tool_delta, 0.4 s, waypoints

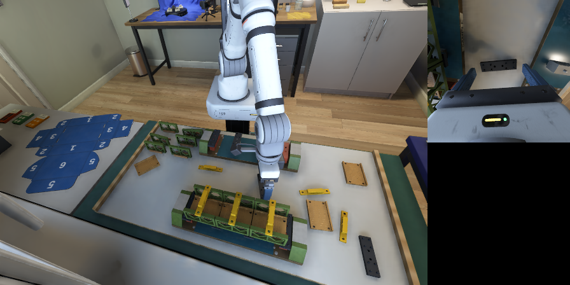R 106 551 354, 0 100 0, 3 0 100, 105. Camera 599, -7 72 70, 100 10 0

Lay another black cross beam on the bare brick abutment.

R500500523500499500500
